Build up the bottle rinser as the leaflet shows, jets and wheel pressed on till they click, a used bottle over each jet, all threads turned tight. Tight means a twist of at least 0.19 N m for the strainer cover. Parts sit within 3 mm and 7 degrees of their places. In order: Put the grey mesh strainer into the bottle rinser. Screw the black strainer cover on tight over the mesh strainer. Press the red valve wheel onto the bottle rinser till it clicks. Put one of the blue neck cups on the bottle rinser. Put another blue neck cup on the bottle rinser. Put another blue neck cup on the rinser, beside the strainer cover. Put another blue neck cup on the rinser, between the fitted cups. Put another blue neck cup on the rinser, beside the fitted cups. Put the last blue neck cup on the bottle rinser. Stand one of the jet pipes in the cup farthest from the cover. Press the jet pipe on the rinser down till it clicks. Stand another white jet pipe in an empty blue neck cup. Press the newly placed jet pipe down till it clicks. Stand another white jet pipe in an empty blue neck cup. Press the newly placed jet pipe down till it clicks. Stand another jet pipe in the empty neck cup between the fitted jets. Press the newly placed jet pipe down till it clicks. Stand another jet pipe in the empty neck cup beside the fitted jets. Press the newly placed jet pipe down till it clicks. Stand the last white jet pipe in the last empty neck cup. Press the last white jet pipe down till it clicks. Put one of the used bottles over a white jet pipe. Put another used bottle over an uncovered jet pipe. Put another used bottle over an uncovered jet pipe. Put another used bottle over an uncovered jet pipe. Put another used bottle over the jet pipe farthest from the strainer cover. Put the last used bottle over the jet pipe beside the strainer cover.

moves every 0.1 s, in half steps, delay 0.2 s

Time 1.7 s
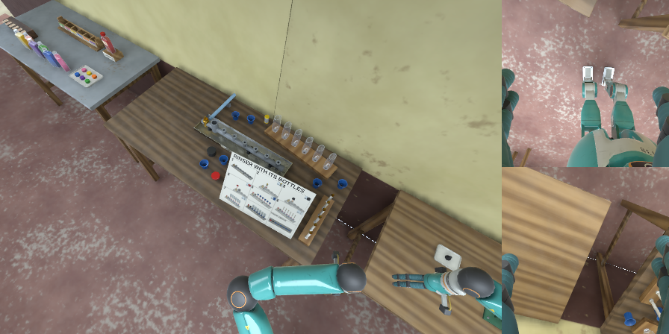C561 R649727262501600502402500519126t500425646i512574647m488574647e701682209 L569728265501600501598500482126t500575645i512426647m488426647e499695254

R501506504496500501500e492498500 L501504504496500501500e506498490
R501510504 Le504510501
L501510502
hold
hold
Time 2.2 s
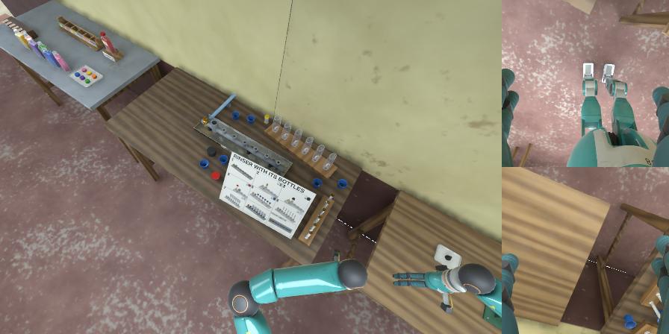C561 R650727263500600500402500519126t500425646i512574647m488574647e699681208 L570729266500600499598500482126t500575645i512426647m488426647e500694252

L484490502500486500500t500497500i500503500m500503500e483482490
L466486511500468500500t500488500i500512500m500512500e465464476
L443480517500448500500t500488500i500512500m500512500e449450462
L427474521502432499500t500490500i500511500m500511500e441458456
L419474523502426499500t500493500i500511500m500511500
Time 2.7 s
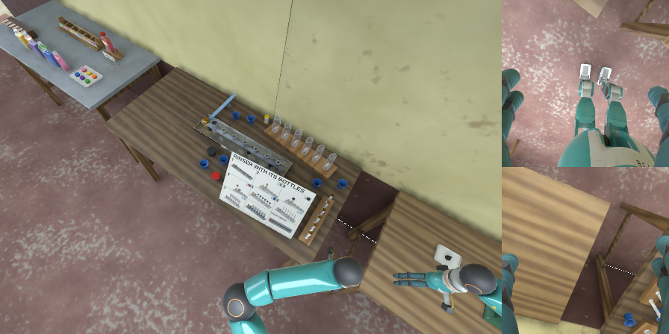C561 R650726263500600500402500519126t500425646i512574647m488574647e699680208 L563725268500600499600500504112t500565646i512436647m488436647e494687247

L422472525500428500500t500494500i500511500m500511500
L437478521500440500500t500494500i500511500m500511500
R500500500 L456484514501458502500t500494500i500511500m500511500
L477492506501478502500t500493500i500511500m500511500
L492496502t500492500i500511500m500511500
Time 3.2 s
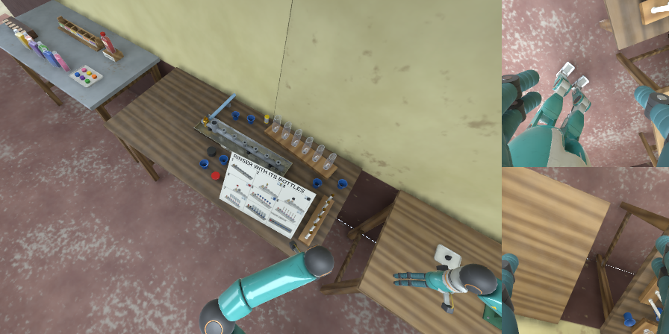C561 R650726263500600500402500519126t500425646i512574647m488574647e699680208 L545720273500600500582500558087t500555646i512452647m488452647e482684238

Lt500491500i500512500m500512500
Lt500491500i500512500m500512500
Lt500491500i500505500m500505500
Lt500491500i500505500m500505500
Lt500489500i500503500m500503500
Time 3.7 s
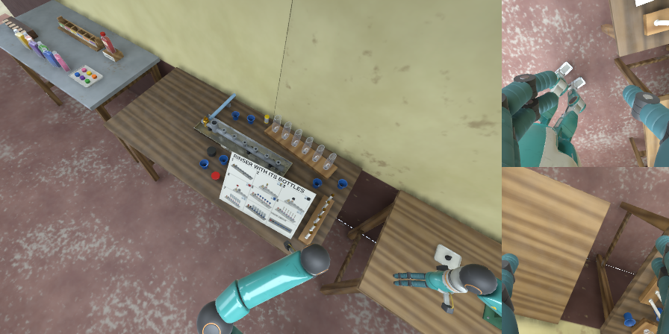C561 R650726263500600500402500519126t500425646i512574647m488574647e699680208 L544719273500600500580500561058t500543646i512468647m488468647e482684238

Lt500499499i500503499m500503499
Lt500496499i500506499m500506499 B500501499
Lt500495500i500501500m500501500 B500503498
Lt500494500i500502500m500502500 B501505497
Lt500499500i500498500m500498500 B501506496
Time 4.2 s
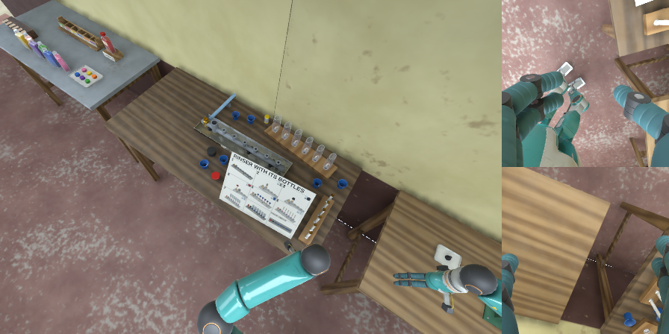C561 R650726262500600500402500519126t500425646i512574647m488574647e699680208 L544719274500600500580500560044t500534645i512473646m488473646e482684238

Lt500498500i500499500m500499500 B501507494
Lt500499500 B501509493
B501511492
B501512491
B502514490
